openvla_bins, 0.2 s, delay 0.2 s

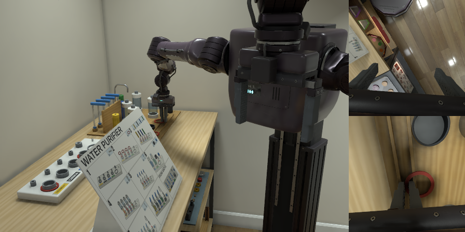R -54 17 1688, 2 95 32, -96 -7 27, 8. L 159 13 533, 2 95 32, 68 22 -70, 110. Base. Camera 1363, -2 -95 -32

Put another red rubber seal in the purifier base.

127 121 125 128 128 128 0 128 128 128 128 128 128 255 128 128 128
